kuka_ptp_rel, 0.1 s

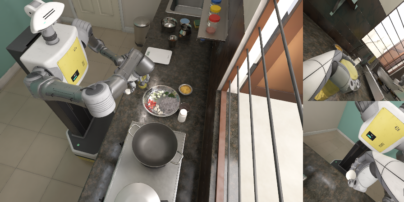R joints 103 38 -86 108 141 -84 -104, 441 -23 221, 1 0 -100, -99 -11 -1, 20, tips 16 32 134, 27 72 136, 7 66 135, -11 47 60. L joints -17 36 -20 135 39 -18 76, 464 164 113, 26 -96 -10, -97 -26 1, 38, tips 15 -29 132, 25 -97 138, 7 -69 136, -12 -83 131. Torso joints 743. Camera 731 -633 1094, -13 54 -83, 97 24 1

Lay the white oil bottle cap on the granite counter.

R: PTP_REL {A1 -1.67, A2 0.32, A3 -1.74, A4 0.92, A5 -1.82, A6 3.31, A7 1.43}
R: GRIP(5.7)
L: GRIP(23.7)
